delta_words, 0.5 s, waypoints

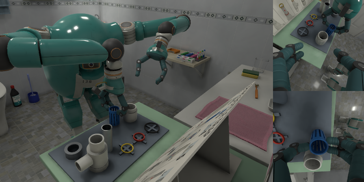R -67 393 568, 0 100 2, -74 -1 67, 33, tips 0 -26 129, 12 23 130, -12 24 130. L 61 299 694, -33 70 -63, -94 -18 30, 71, tips 0 45 145, 12 -43 147, -12 -43 147. Camera 1254, 2 47 88, 100 -4 0

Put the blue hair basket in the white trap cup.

R right 1 up 36 tipaway 0 close 15t500505498i500497499m500495498 L left 13 down 10 near 9 tipnear 9 close 1t500500501i500500500m500500500
